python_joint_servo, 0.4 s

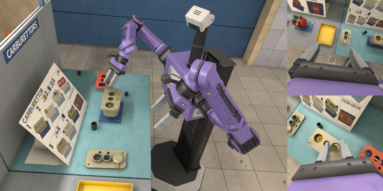R joints 133 47 74 121 72 81 31, 488 -93 175, 54 19 -82, 35 -94 1, 34. L joints 146 72 88 95 54 132 -42, 447 396 372, 58 -8 -81, -30 -94 -12, 94. Torso joints 654. Base. Camera 737 890 929, -33 -70 -64, -93 36 8
right.servo_j([2.316, 0.817, 1.291, 2.105, 1.248, 1.411, 0.547])
right.gripper.move(0.034)
left.servo_j([2.541, 1.263, 1.537, 1.657, 0.936, 2.311, -0.740])
left.gripper.move(0.094)
torso.move(0.654)
base.move(0.000, 0.000, 0.000)

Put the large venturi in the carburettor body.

right.servo_j([2.284, 0.813, 1.294, 2.140, 1.239, 1.364, 0.571])
right.gripper.move(0.024)
base.move(0.000, 0.000, 0.001)
